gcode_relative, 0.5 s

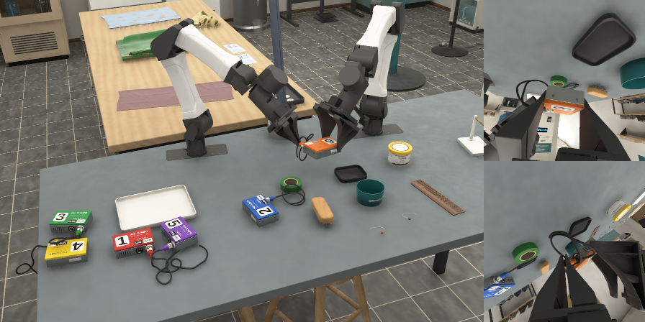R 246 -13 98, 50 57 -65, -36 82 44, 5. L 281 82 100, 29 -61 -74, 92 39 5, 60. Camera 1529 -363 831, -85 12 -51, 17 99 -4

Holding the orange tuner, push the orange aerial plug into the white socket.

T1 G91 G1 X-0.5 Y-2.6 Z3.5 A0.0 B-0.2 C-0.9 S20.0
T2 G91 G1 X-2.2 Y-3.7 Z2.7 A-0.6 B-0.1 C-1.2 S49.6
